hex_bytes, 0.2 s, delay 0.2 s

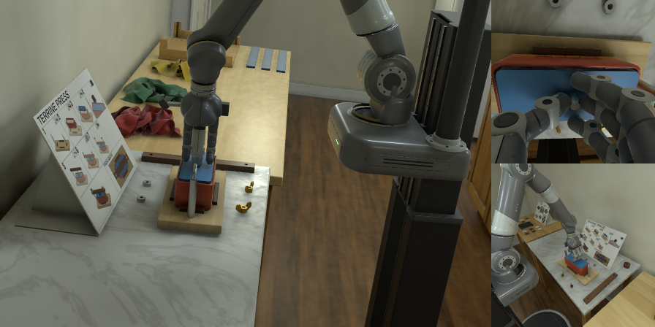R -46 684 1701, 0 99 15, 0 -15 99, 9, tips 0 -16 176, 30 6 176, 0 17 179, -30 4 177. Base. Camera 1654, 4 38 93, 99 -11 0

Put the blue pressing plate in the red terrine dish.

7FD7F3817800800800FFF800800800800800800800800800800800800800800800
